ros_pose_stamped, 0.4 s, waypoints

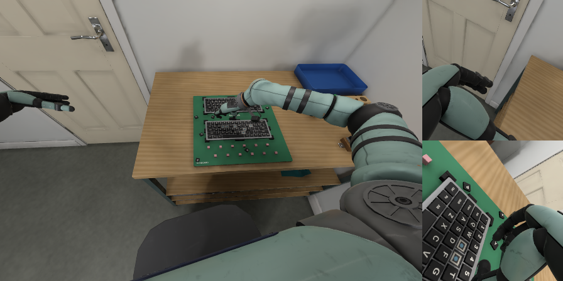R 518 -203 870, 15 -2 -99, 38 92 4, 19, tips 14 17 90, 14 60 91, 5 37 62. L 464 240 1103, 27 -78 -57, -79 -52 32, 81, tips 13 10 103, 18 -89 104, 3 -89 105. Camera 126 -20 1359, 51 -16 -84, -26 -97 3
right_pose: {position: {x: 0.5178, y: -0.2028, z: 0.8697}, orientation: {x: 0.197, y: 0.977, z: 0.005, w: 0.077}}
right_gripper: {position: 0.0188}
right_thumb: {thumb_x: 0.0137, thumb_y: 0.0167, thumb_z: 0.0904}
right_index: {index_x: 0.0140, index_y: 0.0596, index_z: 0.0913}
right_middle: {middle_x: 0.0055, middle_y: 0.0366, middle_z: 0.0620}
left_pose: {position: {x: 0.4644, y: 0.2402, z: 1.1026}, orientation: {x: 0.811, y: -0.355, z: 0.317, w: 0.339}}
left_gripper: {position: 0.0806}
left_thumb: {thumb_x: 0.0127, thumb_y: 0.0103, thumb_z: 0.1033}
left_index: {index_x: 0.0178, index_y: -0.0890, index_z: 0.1043}
left_middle: {middle_x: 0.0034, middle_y: -0.0895, middle_z: 0.1053}

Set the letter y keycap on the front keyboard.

right_pose: {position: {x: 0.5748, y: -0.1681, z: 0.8427}, orientation: {x: 0.273, y: 0.962, z: 0.000, w: 0.005}}
right_gripper: {position: 0.0150}
right_thumb: {thumb_x: 0.0138, thumb_y: 0.0201, thumb_z: 0.0904}
right_index: {index_x: 0.0136, index_y: 0.0570, index_z: 0.0913}
right_middle: {middle_x: 0.0055, middle_y: 0.0366, middle_z: 0.0621}
left_pose: {position: {x: 0.4656, y: 0.2406, z: 1.1019}, orientation: {x: 0.811, y: -0.355, z: 0.317, w: 0.340}}
